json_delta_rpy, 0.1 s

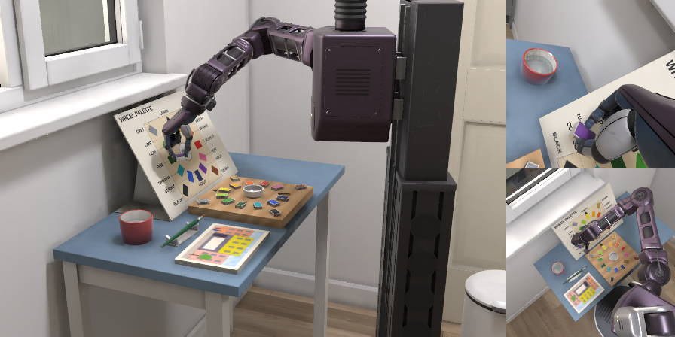R 456 -175 164, -10 -3 -99, 95 29 -11, 8, tips 13 25 104, 13 53 105, 6 38 52, -9 35 47, -18 35 43. Base. Camera 131 1308 623, 9 -95 -31, -100 -9 -1

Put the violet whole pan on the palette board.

{"arm": {"position": {"x": -23.7, "y": -12.9, "z": -4.4}, "rotation": {"roll": 0.5, "pitch": -0.3, "yaw": 6.3}, "grip": 0.00}}
